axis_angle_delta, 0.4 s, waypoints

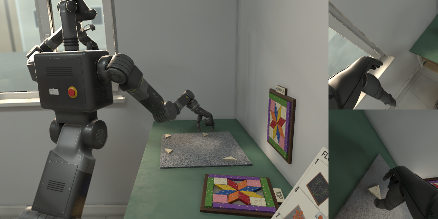R 521 -453 43, -29 -12 -95, 37 -93 1, 38, tips 15 10 124, 15 84 125, 7 44 74, -10 40 66, -22 39 59. L 389 200 478, 0 0 -100, -100 0 0, 96, tips 15 12 123, 21 -106 124, 4 -106 125, -13 -107 122, -28 -104 102. Base. Camera -929 -822 527, 89 39 -23, 39 -92 -4

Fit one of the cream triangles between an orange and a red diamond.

right position: -0.2 0.0 0.0; gripper: 3.9; thumb: 0.0 0.0 0.0; middle: 0.0 0.0 0.0; ring: 0.0 0.0 0.0; little: 0.0 0.0 0.0
left position: 0.0 0.0 0.0; rotation: 0.03 -0.99 -0.11 0.1
base: 0.0 0.0 0.0
